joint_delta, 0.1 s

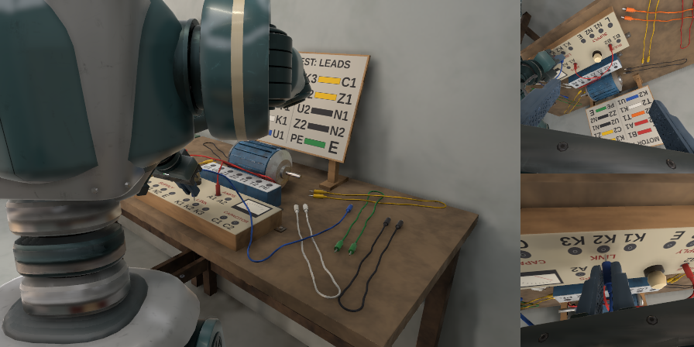R joints 80 13 -112 119 43 -100 136, 379 -55 89, 55 -24 -80, 41 91 0, 11. L joints 121 64 -92 117 112 -74 -26, 421 182 401, 32 -42 -85, 95 19 26, 110. Torso joints 453. Base. Camera -429 -255 456, 93 4 -37, 4 -100 0

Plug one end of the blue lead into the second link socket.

R496500492495492501500489 B500500500
